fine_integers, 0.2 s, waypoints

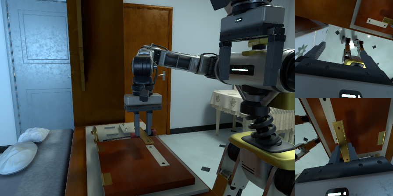R 442 -38 77, 0 -1 -100, 100 -1 0, 25. L 311 234 270, 0 0 -100, 0 -100 0, 110. Base. Camera 619 563 298, -30 -94 -17, -95 30 0
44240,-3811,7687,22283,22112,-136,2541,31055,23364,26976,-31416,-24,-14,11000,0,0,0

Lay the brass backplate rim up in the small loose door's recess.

44836,340,7080,22286,22112,-41,0,31047,23357,26961,-31424,-23,-7,11000,-11,3,0
